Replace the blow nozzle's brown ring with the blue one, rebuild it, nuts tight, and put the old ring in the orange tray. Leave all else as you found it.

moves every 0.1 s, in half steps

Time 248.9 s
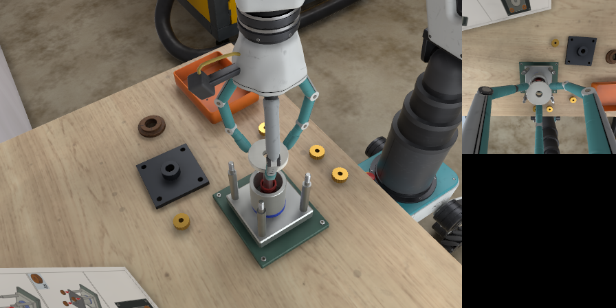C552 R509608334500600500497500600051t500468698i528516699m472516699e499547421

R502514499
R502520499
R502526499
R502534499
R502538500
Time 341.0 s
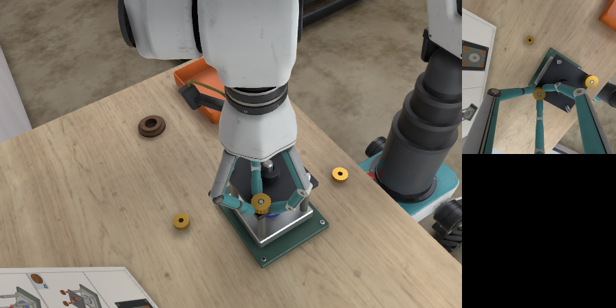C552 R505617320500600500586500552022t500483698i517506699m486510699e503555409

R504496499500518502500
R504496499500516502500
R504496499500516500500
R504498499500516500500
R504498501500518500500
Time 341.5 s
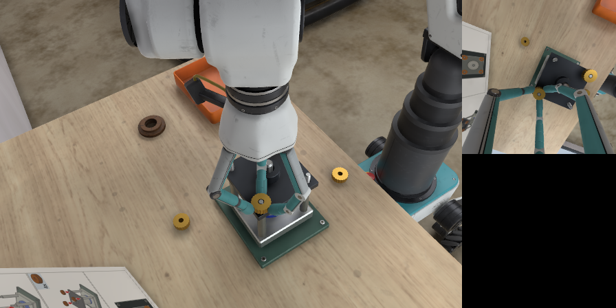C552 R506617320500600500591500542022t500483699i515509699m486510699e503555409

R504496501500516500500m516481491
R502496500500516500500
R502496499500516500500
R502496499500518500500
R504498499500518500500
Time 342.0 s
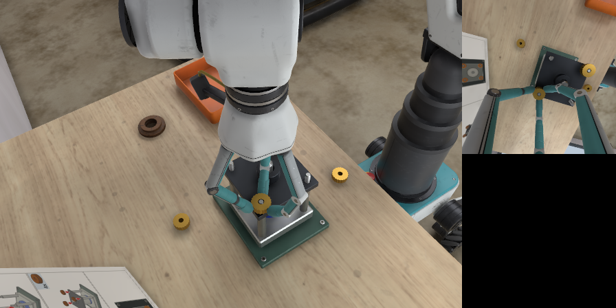C552 R506617320500600500595500532021t500483699i515508699m485509699e503555409

R504498499500518500500
R504498501500498500500
hold
hold
hold
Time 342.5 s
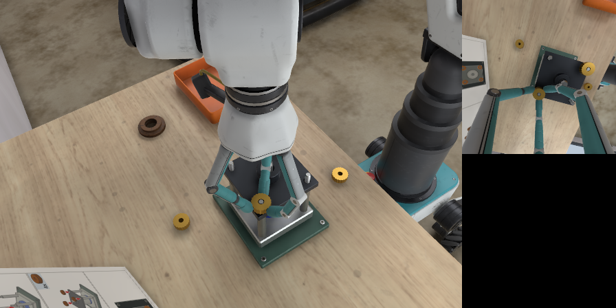C552 R506617320501600500595500530021t500483699i515509699m485509699e503555409

R502498499
Rt500513496i481495493m515486493
Rt500505499i492498498m506493498
R504496499500502502500t500499500i500500501m499500500
R504490499t500499500i501501500m499500500
R504482501501498502500t500498500m498500500
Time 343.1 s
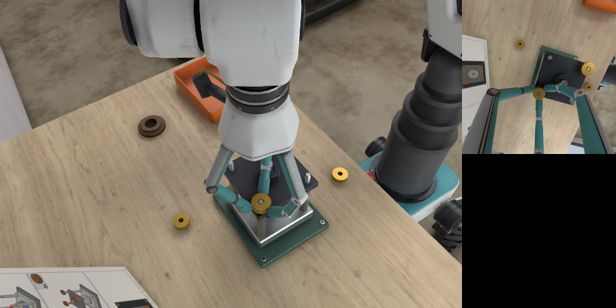C552 R506616320500600500595500530026t500481699i517509700m484510700e503555409

R502456500500480500500t500498500i501501499m498501500
R500430502500458500500t500496500i504502500m496502500
R482428506500434500500t500495500i505503500m495503500
R458448512500416500500
R429486519500404500500
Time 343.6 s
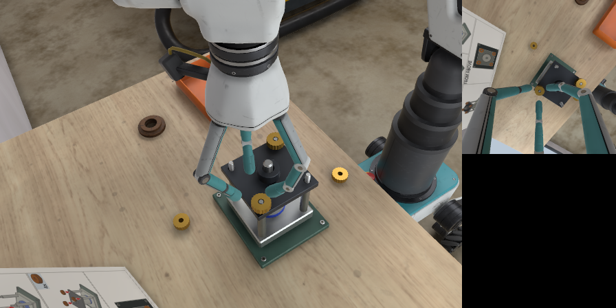C552 R501605321500600500577500563037t500475699i522513699m478513700e505550409

R407520526500396500500t500499501
R398550528500390500500
R400570528500386502500t500499500
R409586525500384502500
R418596523500386502500
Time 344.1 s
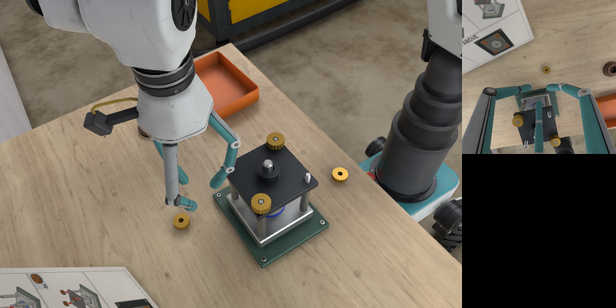C552 R481618327500600500511500599038t500474699i522513699m478513700e500557413

R435604521500390502500
R449606516500396502500
R469588509500404502500
R484564504500416500500
R496536501500440500500
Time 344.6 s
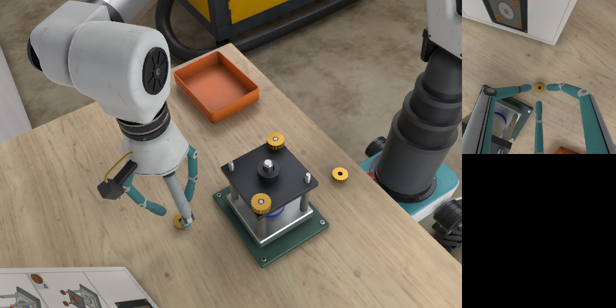C552 R472636329500600500446500584038t500474699i522513699m478513700e497567415

R501516502500466500500
hold
hold
hold
hold
R502518499
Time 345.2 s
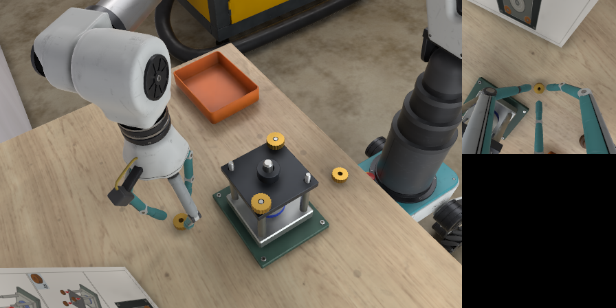C552 R472637329500600500438500578038t500474699i522513699m478513700e496569416

R502536499
R504544499
R504536501
R504520501
hold
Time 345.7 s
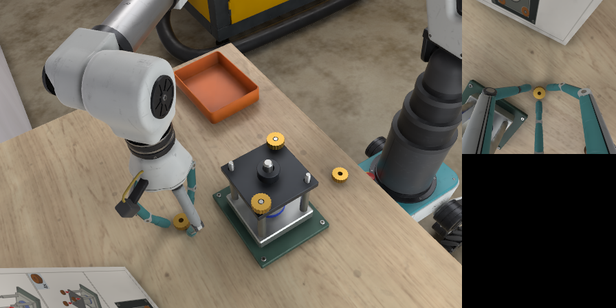C552 R472644329500600500438500578038t500474699i522513699m478513700e496572416

hold
hold
hold
Rt500505500i495497500m505497500
Rt500510500i491495500m510495500
Rt500502500i496498499m504498499
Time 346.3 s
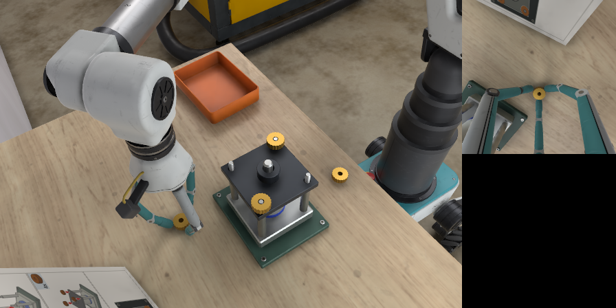C552 R472645329500600500438500578025t500481699i517510700m484509700e496572416

Rt500507498i490494497m510494497
Rt500511496i484491494m515491494
Rt500515495i482490493m518490493
R504486501500492502500t500513496
R504466501500480502500m518491493
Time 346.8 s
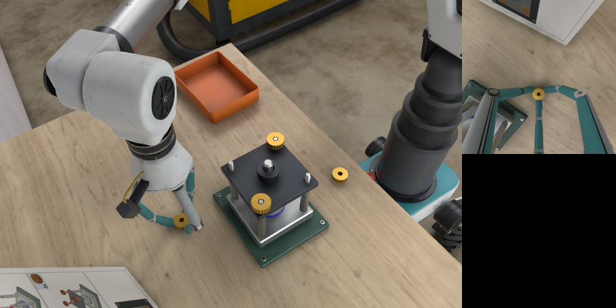C552 R472644329500600500436500577022t500482698i514509698m485508699e496572416

R508438502500458500500i483490493
R516414504500434500500
R525400506500412500500
R532394510500394500500
R542396515500382500500
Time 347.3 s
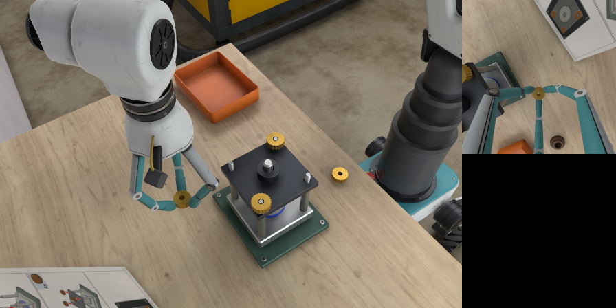C552 R476626330500600499406500534022t500482698i514509698m485509699e496564417

R548398516500374500500
R555402518500372500500
R563406522502370500500
R568422523502372500500
R572442524502378500500
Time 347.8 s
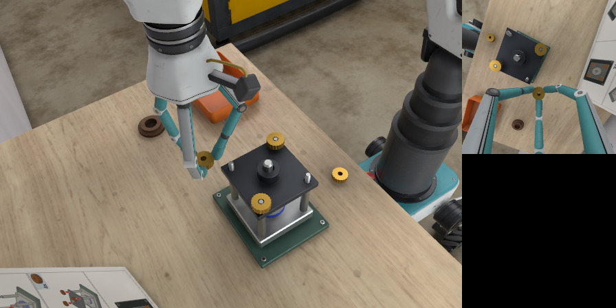C552 R487608334500600499415499447022t500482698i514509698m485509699e496555421

R565478520500388498500
R549514517500398498500
R531534510500422498500
R517528504500452500500
hold
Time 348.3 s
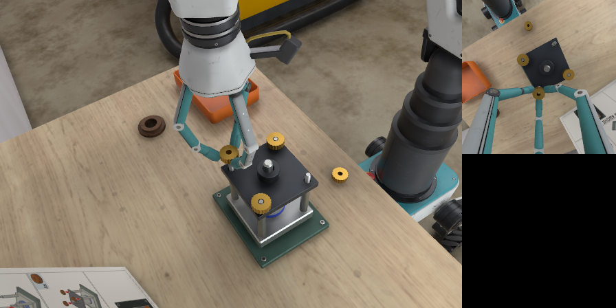C552 R495611337500600500458500409022t500482698i514509698m485509699e494557424

R506502500500492500500
hold
hold
hold
R502502499502496500500
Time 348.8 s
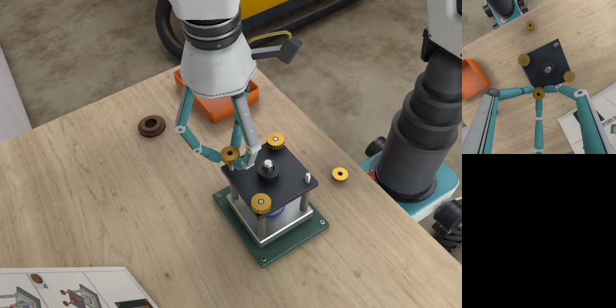C552 R495611337501600500460500409022t500482698i514509698m485509699e494557425

R502506499502492500500
R502510499500488500500
R504510499500486500500
R504510501500486500500
R504510501500486502500
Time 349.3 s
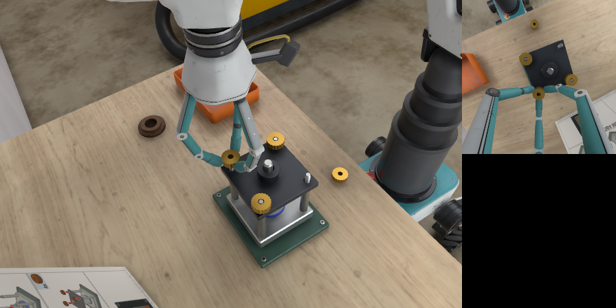C552 R495613337501600500468500405022t500482698i514509698m485509699e494558424

R502512500500490502500
R502512500500496500500
R502508499500514500500
R502502499500534500500
R504500501500572500500
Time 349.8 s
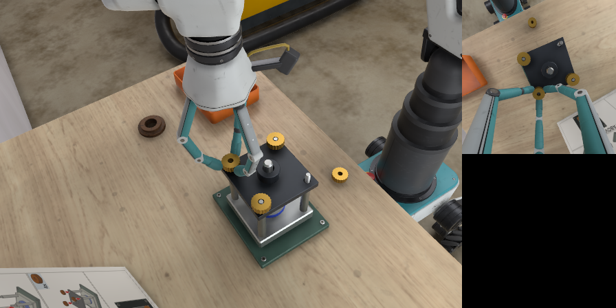C552 R495616337500600500460500408022t500482698i515508699m486509699e493560425

R504498501500606500500e500494502
R504498501500630500500
R504498499500640500500
R504498499500644500500
R504498499500646500500t500511497i482490493
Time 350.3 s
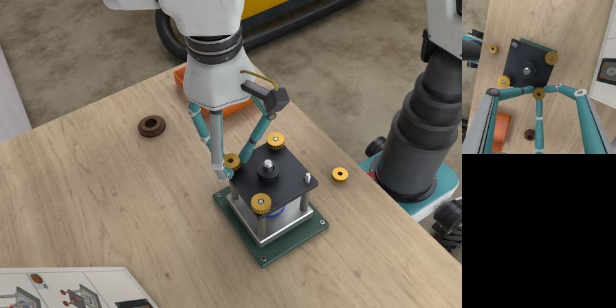C552 R495616337500600500403500475022t500482698i515508699m486509699e493558425

R504498499500646500500
R504498499500646500500
R504498499500646500500
R504498499500646500500e502490500
R504498499500646500500i481491493m517489493
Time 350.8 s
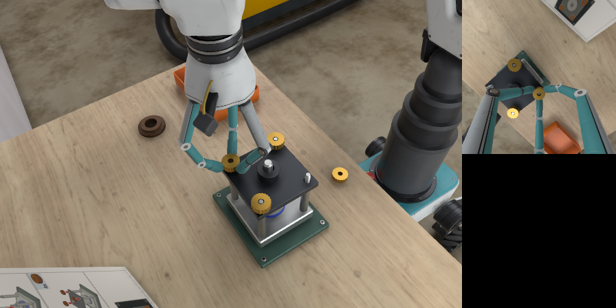C552 R495616337500600500428500570022t500482698i515508699m486509699e494557426

R502498499500646500500
R502498499500646500500
R502498499500648500500
R504498499502648500500
R504498499502646500500
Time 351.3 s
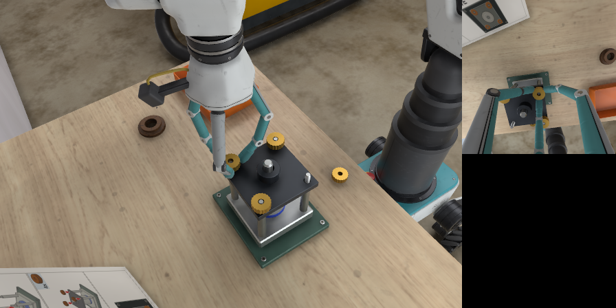C552 R495616337500600500523500597022t500482698i515509699m486509699e494554426

R502498499500646500500e504484501
R502498499500646500500
R502498499500646500500
R502498499500646500500
R502498499500646500500
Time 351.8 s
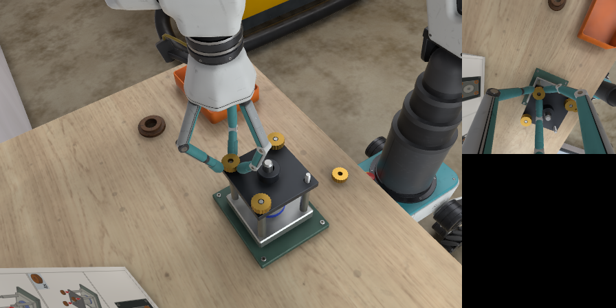C552 R495616337500600500595500532022t500482698i515509699m486509699e495551426

R502498499502648500500
R502498499502648500500
R502498499502648500500
R502498500500646500500
R502498500500646500500
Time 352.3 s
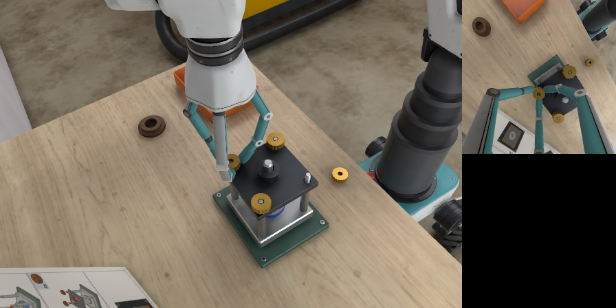C552 R495616337500600500576500435022t500482698i515509699m486509698e496549426

R502498500500646500500
R502498500500638500500
R504498501500600500500
R504498501500558500500
hold
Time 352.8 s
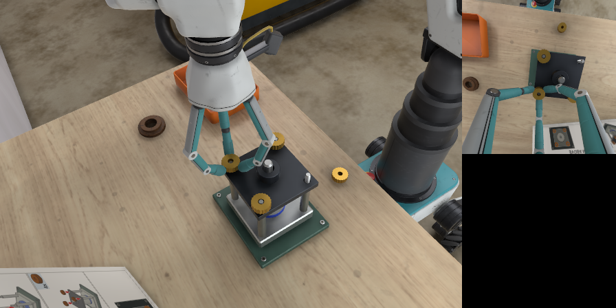C552 R495616337501600500513500401022t500482698i515509699m485509698e496547426

hold
hold
hold
hold
R502498500500494500500t500505499i490495497m509495497
R502496500500480500500t500499500i500500501m500500501
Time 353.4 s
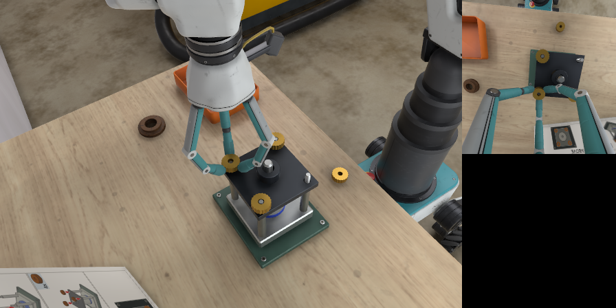C552 R495616337501600500512500401023t500482698i515509699m485509699e496547427

R502496500500440500500i501500500m499500500
R502498500500396502500t500498500i501500500m499501500
R504498499500364502500t500498500i502500499m499501499
R504498499500348500500t500497500m499502500
R504498499502344500500t500499500i502500500e499514498
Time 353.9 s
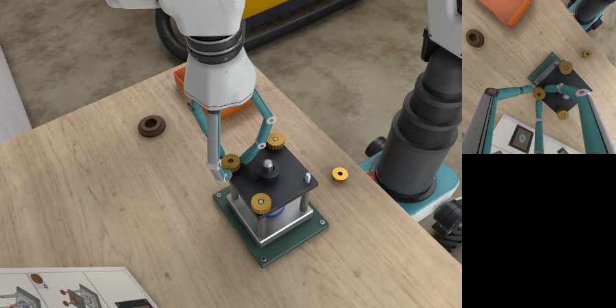C552 R495616337500600500579500438029t500478698i517511699m482511699e496549427

R502498499500342500500i501501500m499501500
R502498499500340502500i502501500m498501500
R502498500500340500500t500498500i502501500
R504498501500340500500t500498501m498501501
R504498499500340500500t500498501i502501501
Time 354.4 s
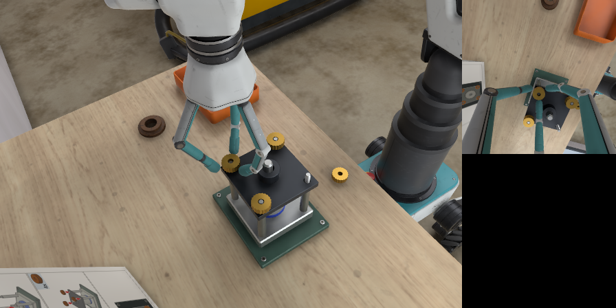C552 R495616337500600500590500543034t500477699i520512699m480512699e495552426

R504498499500340500500t500499501
R504498499500340500500t500499500
R502498499500342500500m499500500
R502498499500342500500
R502498500500340500500e498510500
